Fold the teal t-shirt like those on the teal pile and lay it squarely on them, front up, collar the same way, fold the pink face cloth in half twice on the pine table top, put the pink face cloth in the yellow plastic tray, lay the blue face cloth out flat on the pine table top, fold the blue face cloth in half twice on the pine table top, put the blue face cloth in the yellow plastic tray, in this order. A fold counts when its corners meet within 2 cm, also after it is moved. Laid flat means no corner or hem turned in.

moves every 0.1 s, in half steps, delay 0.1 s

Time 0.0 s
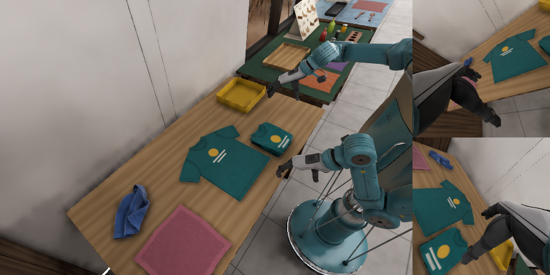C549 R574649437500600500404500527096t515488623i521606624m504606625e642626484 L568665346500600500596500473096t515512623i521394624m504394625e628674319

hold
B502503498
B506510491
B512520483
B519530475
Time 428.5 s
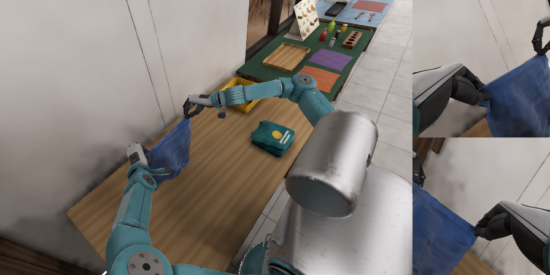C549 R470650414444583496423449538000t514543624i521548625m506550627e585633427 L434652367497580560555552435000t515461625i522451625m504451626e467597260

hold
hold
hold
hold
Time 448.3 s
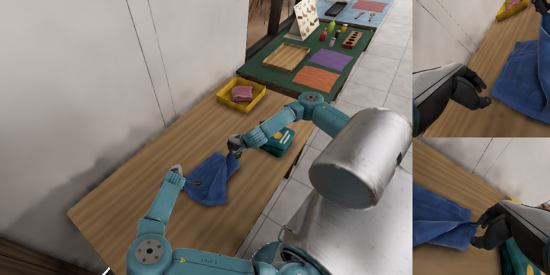C549 R520701401497600496453502588033t515523624i521571625m504571625e596649418 L459702365502600506531505405023t515472624i521435626m504434625e462628273

R532494475494482497500 L526500467t500497500i500504500m500504500
R531496474494484497500i501500501m500500501 L526500470501502501500
R532498473494484497500 L526500470t500497500i500503500m500504500
R532500473496484496500e524494507 L526500470t500497499i500503499m500501500e497498475
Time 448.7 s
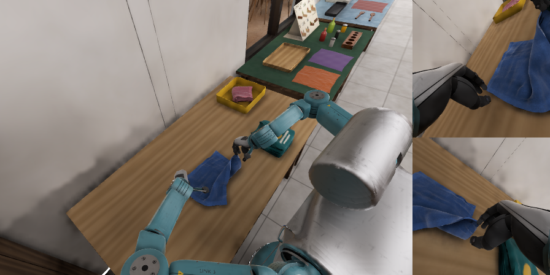C549 R527700395500600492442506581033t515523624i521571626m504571625e602648420 L465702358501600506530506405015t516468624i521439625m504438625e461628266

R532504473494486497500i500500499e524496507 L525502471500502500500t501487496i499509497m500504498
R533510471494488497500e523502505 L525502474t499500500i500499500m500499500
R535518470494488497500m500500499e523510505 L524506473t500496499i500503499m500502499
R533522471493488499500e524512504 L524506473501502499500t501492497i500506498m500504499
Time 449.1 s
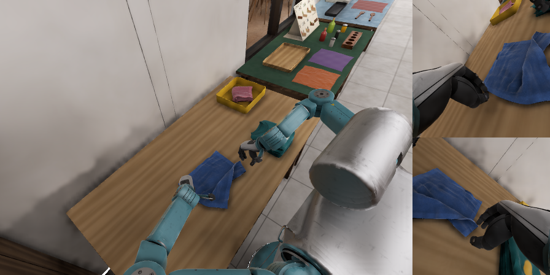C549 R535701389502599488434510575033t515523624i522571625m504571626e607648421 L470702352500600507529506404006t516462623i521443624m504440624e461629260

R532528470493488499500 L524508473t501487496i499509497
R531530471494488500500 L525508474501504499500t499506502i500495502m500498501
R529532473496490499500 L525510477t499506503i500496502m500497502
R525530477496490499500 L525510477500502500500t500508503i501495502
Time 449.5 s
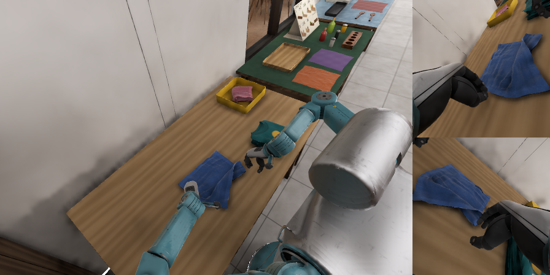C549 R542707382504599484428514568033t515523624i522571625m504571625e612651422 L475704347501600508527507404002t515460622i521444624m504442624e461631255

R521530478497490500500 L525508480500502500500
R521528481499492501500 L525508483
R519528483497492500500 L525508483500502500500t500501500i500499500
R518528484497492500500 L524508481500504500500
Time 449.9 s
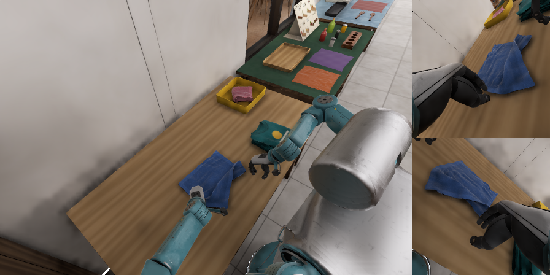C549 R546713378505598483424515563033t515523624i522571625m504571625e615656422 L481706342501600508526507404010t515465624i521441625m504440625e462634251

R517530486500492500500 L522508483e501500493
R515530487500492500500 L522510483e501502496
R513530490499492501500 L524510484500502500500
R511530491499492501500 L520508486
